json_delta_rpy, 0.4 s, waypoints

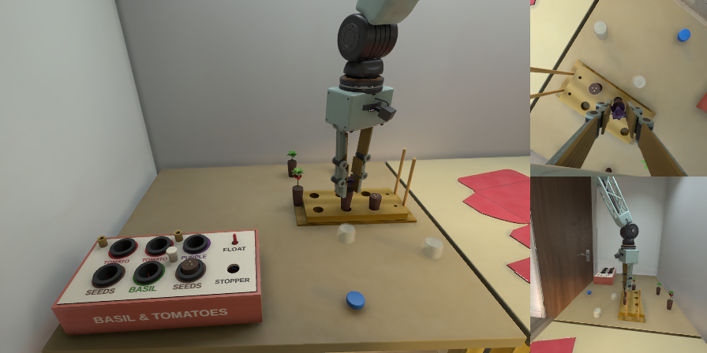R 402 -747 103, 1 0 -100, 89 45 0, 34. Base. Camera 606 -109 487, 1 -88 -48, -100 1 -4

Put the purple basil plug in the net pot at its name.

{"arm": {"position": {"x": 70.2, "y": 19.3, "z": 40.0}, "rotation": {"roll": 0.2, "pitch": 0.6, "yaw": 9.9}, "grip": 0.18}, "base": {"forward": 0.1, "left": -0.1, "turn_left": 0.0}}
